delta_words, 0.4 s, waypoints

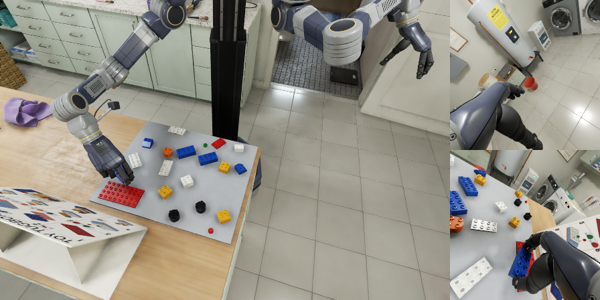R -309 639 445, 0 100 -1, 74 0 -68, 58, tips 15 10 125, 24 83 125, 6 83 125, -10 42 57, -22 41 51. L 604 441 747, 0 100 0, -76 1 65, 96, tips 15 12 123, 21 -106 124, 4 -106 125, -13 -107 122, -28 -104 102. Base. Camera 702, 2 76 65, 100 -2 0

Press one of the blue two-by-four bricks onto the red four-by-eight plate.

R right 4 near 14 cw 17 close 15t502533493i499483498m500484497r500501499l500500500 L right 0 B500500500
